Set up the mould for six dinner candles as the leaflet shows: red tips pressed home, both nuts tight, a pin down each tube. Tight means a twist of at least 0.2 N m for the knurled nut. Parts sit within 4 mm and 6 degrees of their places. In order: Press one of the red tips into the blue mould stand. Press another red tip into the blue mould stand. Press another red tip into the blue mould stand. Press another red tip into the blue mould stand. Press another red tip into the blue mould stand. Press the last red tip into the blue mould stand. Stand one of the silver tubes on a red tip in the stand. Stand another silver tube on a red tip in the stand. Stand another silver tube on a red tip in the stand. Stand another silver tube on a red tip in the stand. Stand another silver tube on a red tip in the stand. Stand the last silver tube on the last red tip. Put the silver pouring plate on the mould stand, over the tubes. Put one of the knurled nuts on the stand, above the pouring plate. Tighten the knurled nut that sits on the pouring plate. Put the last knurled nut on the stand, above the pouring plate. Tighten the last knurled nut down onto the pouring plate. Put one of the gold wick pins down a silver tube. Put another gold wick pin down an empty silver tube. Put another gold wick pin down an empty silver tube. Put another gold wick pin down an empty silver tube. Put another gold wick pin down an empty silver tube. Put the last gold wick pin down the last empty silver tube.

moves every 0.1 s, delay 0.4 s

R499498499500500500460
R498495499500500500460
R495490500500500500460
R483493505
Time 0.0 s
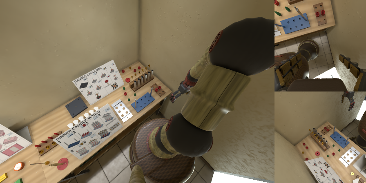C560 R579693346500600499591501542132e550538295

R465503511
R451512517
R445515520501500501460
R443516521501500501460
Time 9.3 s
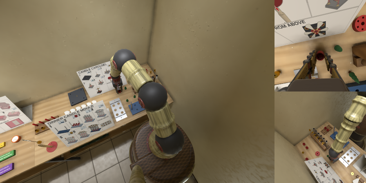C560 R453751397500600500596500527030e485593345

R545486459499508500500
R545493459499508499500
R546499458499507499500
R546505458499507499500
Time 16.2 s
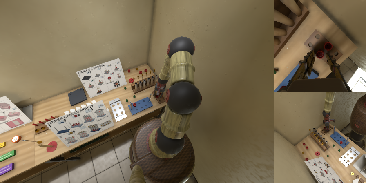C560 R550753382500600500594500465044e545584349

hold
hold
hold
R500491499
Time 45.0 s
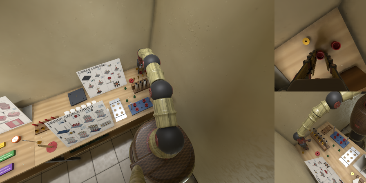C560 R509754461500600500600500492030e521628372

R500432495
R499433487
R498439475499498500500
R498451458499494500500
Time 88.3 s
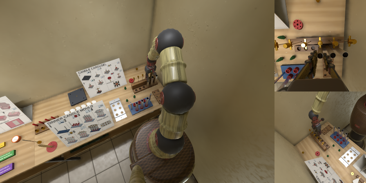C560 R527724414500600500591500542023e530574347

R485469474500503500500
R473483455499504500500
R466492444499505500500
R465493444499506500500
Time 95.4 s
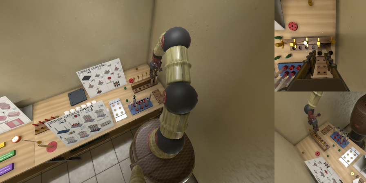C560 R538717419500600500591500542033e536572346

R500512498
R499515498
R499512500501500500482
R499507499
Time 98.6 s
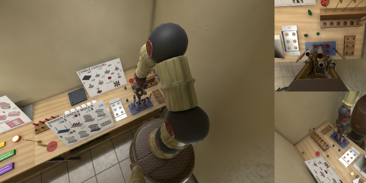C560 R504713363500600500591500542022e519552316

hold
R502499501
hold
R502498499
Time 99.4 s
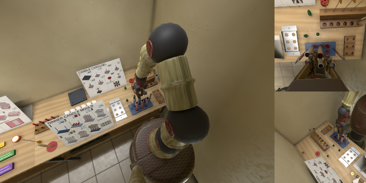C560 R504713363500600500591500542022e519552316

R500506500
R501507499
R501506498
R501503499
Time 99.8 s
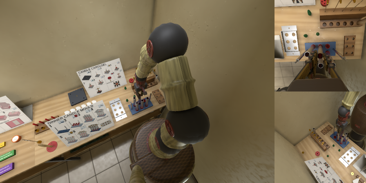C560 R504714363500600500591500542022e518552317

R501501499
hold
hold
R501499500
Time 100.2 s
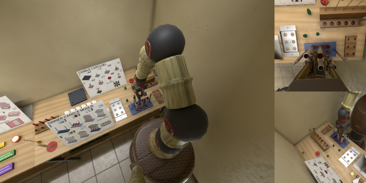C560 R504717363500600500591500542022e518554318

hold
hold
hold
R501498499
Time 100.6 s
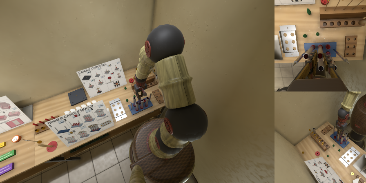C560 R504717363500600500591500542022e518554319

hold
hold
hold
hold
R501499499500500500514
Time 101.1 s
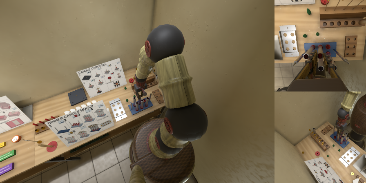C560 R504717363500600500591500542022e518554319

R501499499500500500510
hold
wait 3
R501495499
R501489498
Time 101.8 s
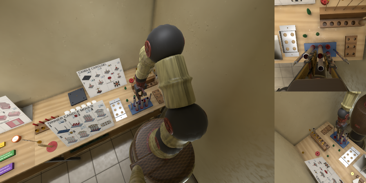C560 R504717363500600500591500542034e518554319

R503480502
R507473508
R516476520
R527488536
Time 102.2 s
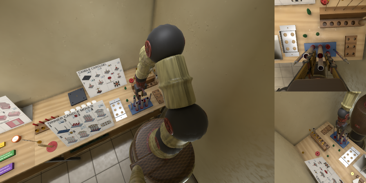C560 R504716363500600500591500542033e518554318

R534499548
R537503552
R537502551
R537501549
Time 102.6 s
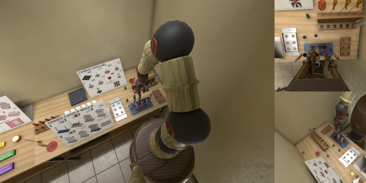C560 R509707369500600500591500542033e522549315

R536501547
R536501548
R536502549
R535502550
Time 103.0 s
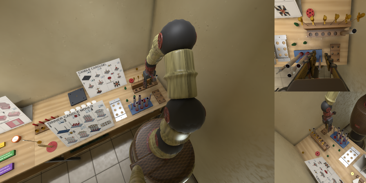C560 R525709392499600499591501542033e530556328

R532505545
R526510536
R517514523
R507515509
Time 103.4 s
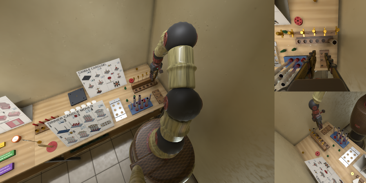C560 R540710413499600499591501542033e538565341

R500511500
hold
hold
R500498499
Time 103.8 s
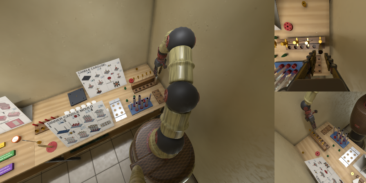C560 R548715424499600499591501542033e541573347

hold
hold
hold
hold
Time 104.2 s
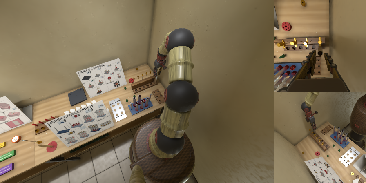C560 R548717424500600500591500542033e542574349

R498497498
hold
hold
hold
R500505499
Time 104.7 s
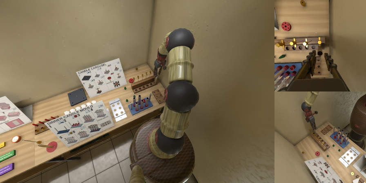C560 R548717424500600500591500542033e541574348

R500512499
R500515498
R499513499500500500482
R499508498
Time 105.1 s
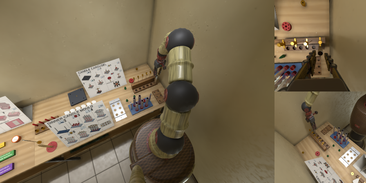C560 R548717424500600500591500542033e541574349

hold
hold
R500498498
hold
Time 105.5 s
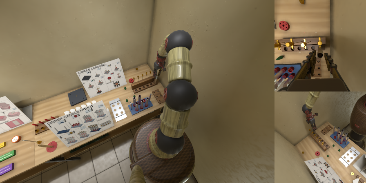C560 R548723424500600499591500542033e542578351

hold
hold
R499491498
R499482498501500500490
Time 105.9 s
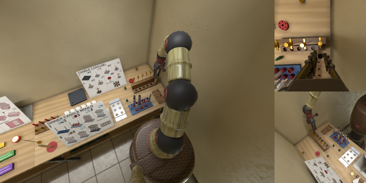C560 R548724424500600500591500542023e542579351

R499468498
R497461494
R487468476
R476482456
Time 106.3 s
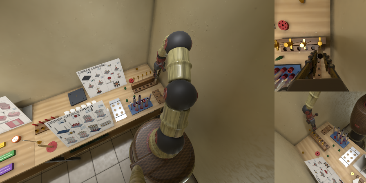C560 R548722424500600500591500542022e541577349

R470491445
R468492445
R468495444
R469497444
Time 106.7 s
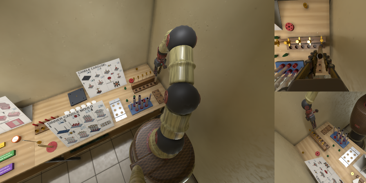C560 R544710417500600501591500542022e538565340

R470499444
R470501445
R471503448
R474504454
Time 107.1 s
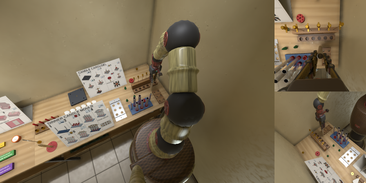C560 R531708395500600501591499542022e532555327

R484509471
R493512488
R499509498
hold
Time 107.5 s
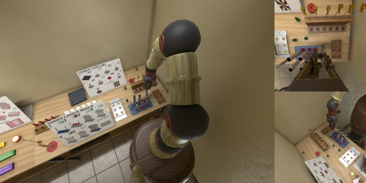C560 R520709376500600501591499542022e527551319

hold
R501498498
hold
hold
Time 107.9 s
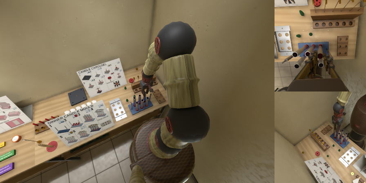C560 R516713368500600500591500542022e525552319

R501499500
hold
R501499500
hold
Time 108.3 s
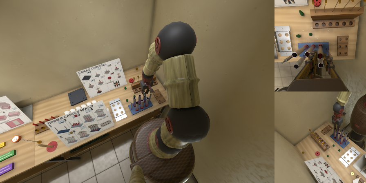C560 R516713368500600500591500542022e525552318

hold
hold
R500501499
R499503499
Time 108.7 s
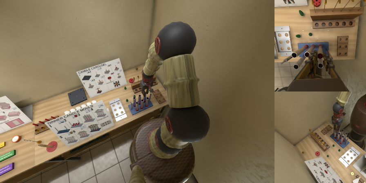C560 R516713368500600500591500542022e525552319

R499506499
R500506499
R501506498
R501504498
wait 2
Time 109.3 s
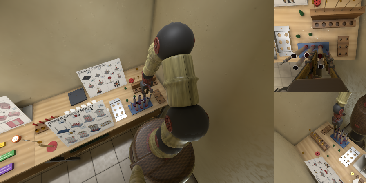C560 R516716368500600500591500542022e524554320

R500498499
hold
hold
R501499499
